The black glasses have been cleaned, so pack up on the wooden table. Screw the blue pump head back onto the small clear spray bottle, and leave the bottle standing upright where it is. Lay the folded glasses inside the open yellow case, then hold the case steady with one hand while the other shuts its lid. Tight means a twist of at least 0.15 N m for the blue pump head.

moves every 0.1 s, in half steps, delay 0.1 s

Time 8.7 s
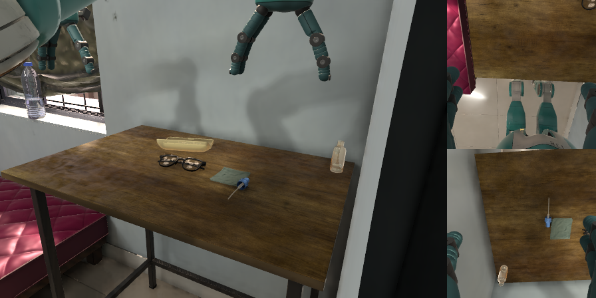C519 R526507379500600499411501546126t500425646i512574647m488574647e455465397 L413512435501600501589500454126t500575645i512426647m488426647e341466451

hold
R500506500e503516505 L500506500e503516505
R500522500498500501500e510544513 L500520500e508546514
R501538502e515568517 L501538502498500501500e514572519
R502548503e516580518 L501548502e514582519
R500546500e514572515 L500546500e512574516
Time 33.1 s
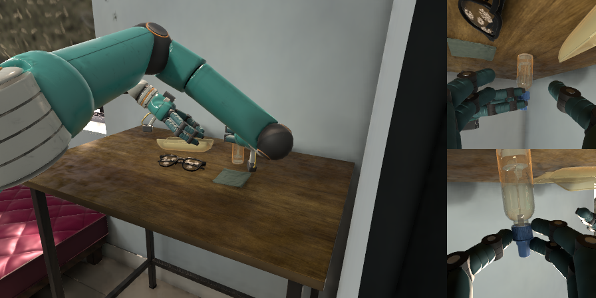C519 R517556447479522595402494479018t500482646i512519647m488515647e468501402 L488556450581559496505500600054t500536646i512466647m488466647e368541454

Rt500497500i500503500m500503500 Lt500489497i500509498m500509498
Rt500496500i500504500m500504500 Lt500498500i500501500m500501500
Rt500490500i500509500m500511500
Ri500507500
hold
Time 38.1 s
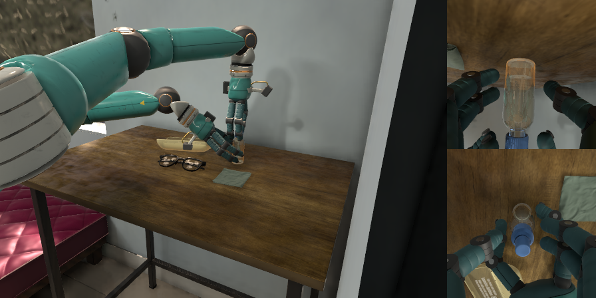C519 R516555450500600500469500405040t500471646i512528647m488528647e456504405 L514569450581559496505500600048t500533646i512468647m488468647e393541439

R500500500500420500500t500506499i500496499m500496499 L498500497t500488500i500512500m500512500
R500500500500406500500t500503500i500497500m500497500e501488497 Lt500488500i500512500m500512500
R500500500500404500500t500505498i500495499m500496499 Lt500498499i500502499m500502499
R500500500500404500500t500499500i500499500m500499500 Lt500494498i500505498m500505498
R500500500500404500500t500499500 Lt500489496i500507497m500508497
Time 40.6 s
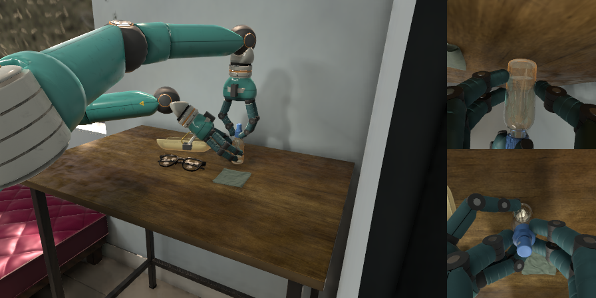C519 R515555449501600500590500457013t500485644i512516646m488515645e455501405 L514569450581559496505500600026t500522645i512479646m488478647e393541439

R500500500500582500500t500526486
R500500500500598500500
R499500498501602502500
R499500498501604502500
R502498499498604501500 Lm500511497
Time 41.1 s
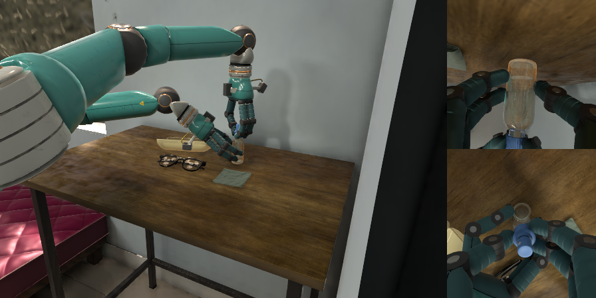C519 R515555449500600500533500406013t500485644i512516646m488514645e454503405 L514569450581559496505500600026t500522645i512479646m488478647e393541439

R500500500498604501500
R500500500500604500500
R500500500500604500500e499496498
R502500499500604500500
R502500499501604502500
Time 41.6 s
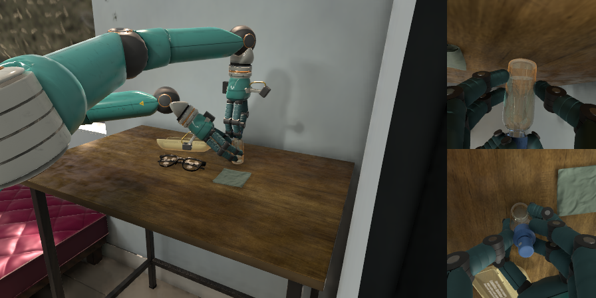C519 R515555449500600500440500420013t500485644i512516646m488514646e455503405 L514569450581559496505500600026t500521645i512479646m488478647e393541439

R499500498499604503500 L500502500
R499500498498602501500
R500500500498602501500
R498500501500604500500i500476489
R500500500500604500500
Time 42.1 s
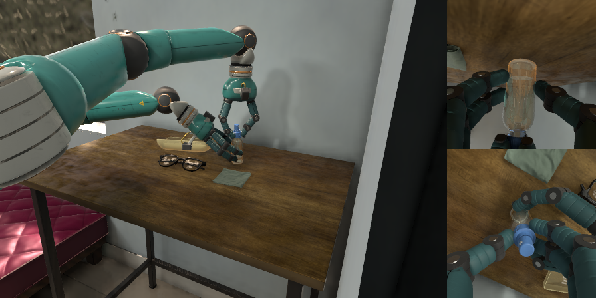C519 R515556449500600500401500514013t500485644i512516646m488514646e455505405 L514569450581559496505500600026t500522645i512479646m488478647e393541439

R500500500500604500500
R500500500501604502500
R500500500501602502500
R500500500498602501500
R498500501498604501500
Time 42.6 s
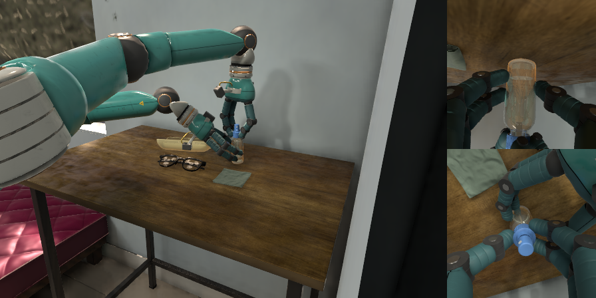C519 R515556449500600500447500585013t500485644i512516646m488514646e455506406 L514569450581559496505500600026t500522645i512479646m488479647e393541439

R500500500500604500500
R500500500500604500500
R500500500500604500500
R500500500500604500500e497494499
R500500500501596502500
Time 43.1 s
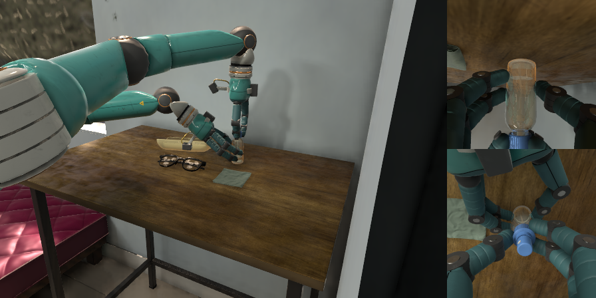C519 R515556449500600500540500592013t500485644i512516646m488514646e454507406 L514569450581559496505500600026t500522645i512479646m488479647e393541439

R500498500501560502500
R500498500500520500500
hold
hold
hold
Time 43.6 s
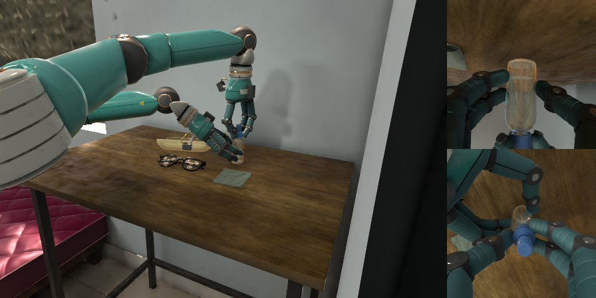C519 R515556449500600501570499571013t500485644i512516646m488514646e454507406 L514569450581559496505500600026t500522645i512479646m488479647e393541440

hold
hold
hold
hold
hold
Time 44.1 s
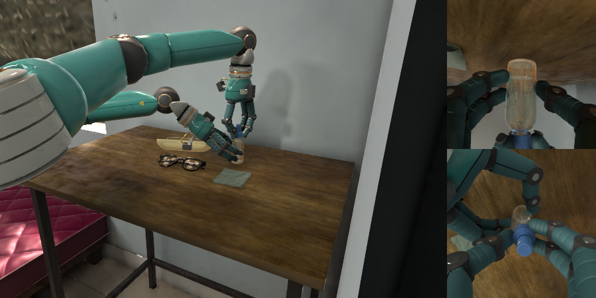C519 R515556449500600501570499571013t500485644i512516646m488514646e454507406 L514569450581559496505500600026t500522645i512479646m488479647e393541440

Rt500515494i500486495m500488496
Rt500501500i500499500m500499500
Rt500499500i500501500m500501500
R500500500t500498500i500503500m500503500
Rt500498499i500504499m500503499
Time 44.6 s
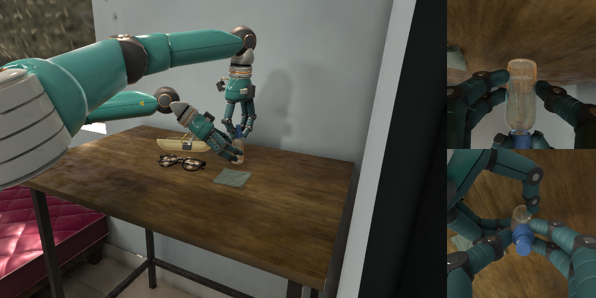C519 R515556449500600501570499571017t500482645i512517647m488516646e454507406 L514569450581559496505500600026t500522645i512479646m488479647e393541440

Rt500495500i500506500m500506500
Rt500493500m500507500
Rm500505501
Rt500497500
hold
